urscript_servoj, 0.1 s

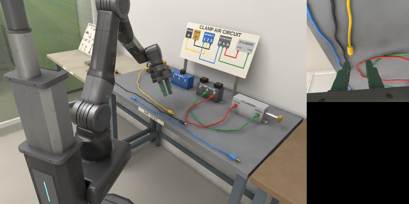R joints 5 31 98 -32 67 129, 447 -202 93, -24 -47 -85, 89 -46 0, 28. Torso joints 400. Base. Camera -554 -466 603, 83 28 -48, 34 -94 4
servoj([0.0937, 0.5442, 1.7167, -0.5617, 1.1733, 2.2584])
rq_move(190)
set_torso([0.400])
set_base([0.000, 0.000, 0.0000])

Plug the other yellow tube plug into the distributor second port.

servoj([0.1607, 0.5490, 1.7550, -0.5537, 1.1561, 2.3151])
set_base([0.000, 0.000, -0.0002])
